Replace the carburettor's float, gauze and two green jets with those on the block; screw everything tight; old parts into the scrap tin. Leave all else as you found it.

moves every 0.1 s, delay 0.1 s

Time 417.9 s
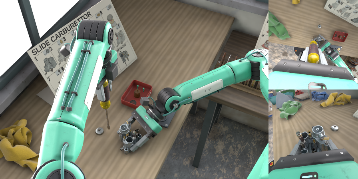C550 R492760409427547450444500583075e618724470 L480687405505600498544500590031e465651316

hold
L500496499
L501493500500501500500
L506494504500506500500
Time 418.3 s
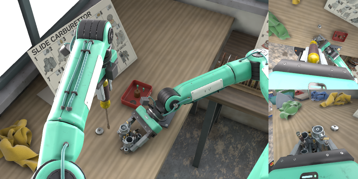C550 R492760409427547450444500583075e619724470 L481686406505600498545499590031e465651316

L511497509500511500500
L513499512500514501500
L513499512500514501500
L513499512500514500500
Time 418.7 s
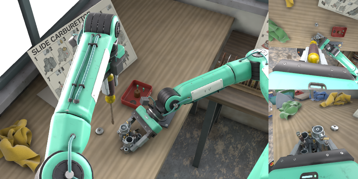C550 R492760409427547450444500583075e618724470 L486686411504600497561500580031e468652323

R500500499 L513499512500514500500
L513499512501514500500e510501515
L513499511501514500500e511500515
L513498511500514500500
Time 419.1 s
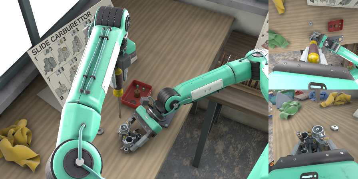C550 R492760409427547450444500583075e618724470 L491686417503600497576500565031e473652329

L513499512500514500500
L513499512500514500500
L512502511501514500500
L508516506501514500500
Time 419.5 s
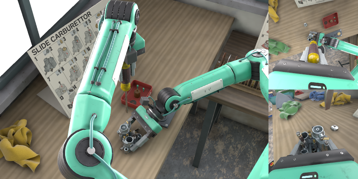C550 R492760409427547450444500583075e618724470 L497686422502600496588500547031e477653335

L502530501500514500500e493516503
L500530498500514500500e492515502
L500519498500513500500e495511502
L500508498500508500500
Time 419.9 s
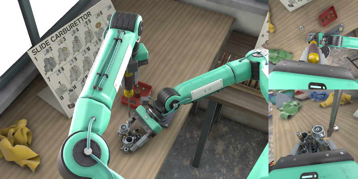C550 R492760409427547450444500583075e618724470 L497698423501600496596500528031e474659336

hold
hold
hold
L501500498500489500500
L501500499500477500500
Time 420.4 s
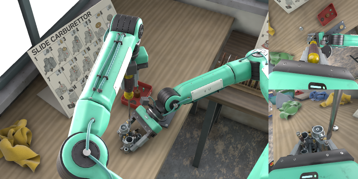C550 R492760409427547450444500583075e618724470 L497698423501600496596500528031e474659336

L501500499500472500500
L500499499500472500500e501496498
L500499498501473500500
L501499498501473500500
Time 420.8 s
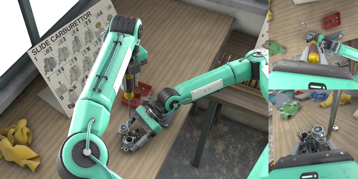C550 R492760409427547450444500583075e618724470 L497699423503600496577500564031e474658335

L501500499500472500500
L501500499500474500500e502496499
L501501499500484500500
L501501498
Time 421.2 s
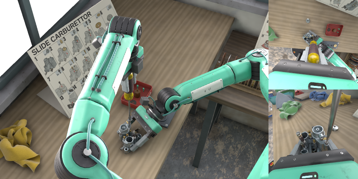C550 R492760409427547450444500583075e618724470 L498699423504600498547500588031e474656334

L501502498
L500501498
L500501499
hold
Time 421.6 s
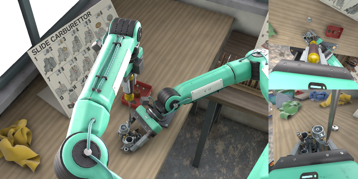C550 R492760409427547450444500583075e618724470 L498700423504600498546500589031e474657334

L500500497
L500499496
L500499495
L500499496
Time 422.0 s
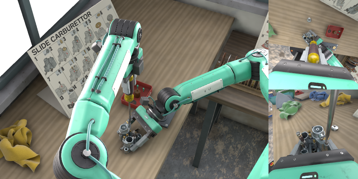C550 R492760409427547450444500583075e618724470 L498701423504600498546500589031e473657333

L500500498
L500501499
L500501499
L500500499
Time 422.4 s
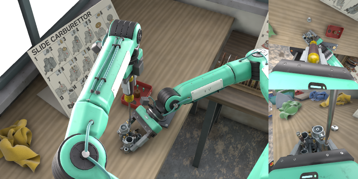C550 R492760409427547450444500583075e618724470 L498701422504600498546499589031e473657333

hold
hold
L500499498500520500500
L499499499500541500500e501508506
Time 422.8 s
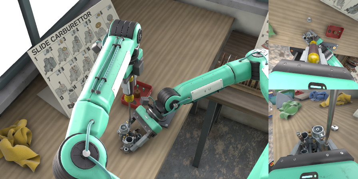C550 R492760409427547450444500583075e618724470 L498701423504600498549500587031e473658334

L499499499500550500500
L500499499500550500500
L500499498500550500500e500508505
L500499498500550499500
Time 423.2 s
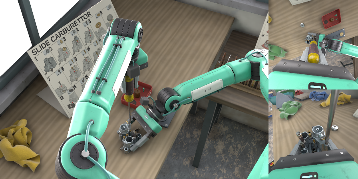C550 R492760409427547450444500583075e618724470 L498701423501600495595500532031e473661336

L500499498500550499500e499507503
L500499499500550500500
L500499499500550499500
L500499499500550499500e498507500
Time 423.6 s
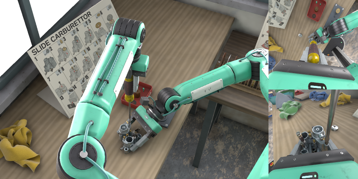C550 R492760409427547450444500583075e618724470 L497701423498600495591500458031e473664337

L500499499500550499500
L500499499500550499500
L500499499500550499500e497507500
L500499499500550499500
